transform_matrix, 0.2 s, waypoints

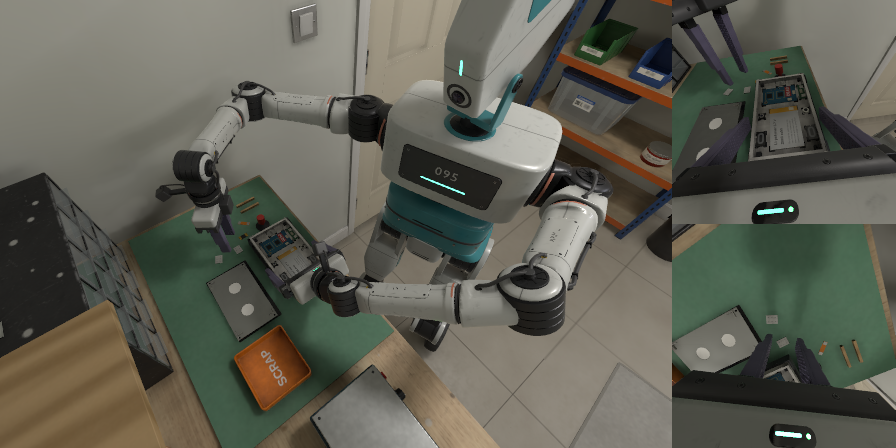R 424 -433 941, 0 0 -100, -84 -55 0, 44. L 374 -256 927, -29 -77 -57, -93 36 0, 128. Base. Camera 680 64 1648, -51 -32 -80, -53 85 0
right matrix: 0.548 -0.836 0.004 0.424 -0.836 -0.548 -0.004 -0.433 0.006 -0.001 -1.000 0.941; gripper: 0.044
left matrix: -0.201 -0.935 -0.293 0.374 -0.536 0.355 -0.766 -0.256 0.820 0.003 -0.573 0.927; gripper: 0.128
base: 0.000 0.000 0.000

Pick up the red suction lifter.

right matrix: 0.422 -0.907 0.001 0.376 -0.907 -0.422 0.005 -0.427 -0.004 -0.003 -1.000 0.951
left matrix: -0.201 -0.935 -0.292 0.374 -0.539 0.355 -0.764 -0.256 0.818 0.004 -0.575 0.927
